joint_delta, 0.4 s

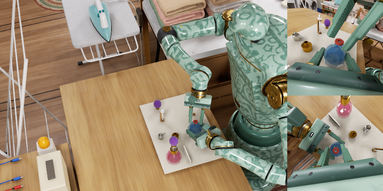R joints 105 9 -92 115 92 -83 -106, 418 106 98, 22 39 -89, 87 -49 0, 36. L joints 25 59 -37 128 -95 39 -58, 417 103 37, 24 -90 -38, -97 -26 0, 65. Torso joints 197. Camera 847 1086 1479, -14 -65 -75, -96 28 -6

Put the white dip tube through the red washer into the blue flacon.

R539524529500559490484500 L502500499500498501502490
